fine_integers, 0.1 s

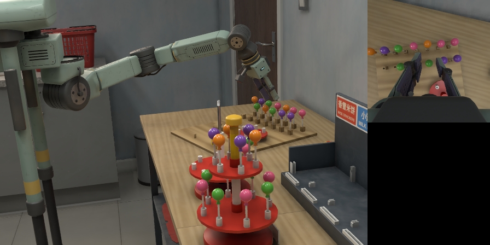R 924 89 140, 48 10 -87, 22 -98 1, 34. Base. Camera 358 -1520 544, 14 95 -28, 98 -17 -6
92414,8866,13951,-29693,-3357,-7879,3435,0,0,0

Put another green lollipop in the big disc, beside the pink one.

92382,8810,12740,-29622,-3394,-7915,3436,3,-8,-2
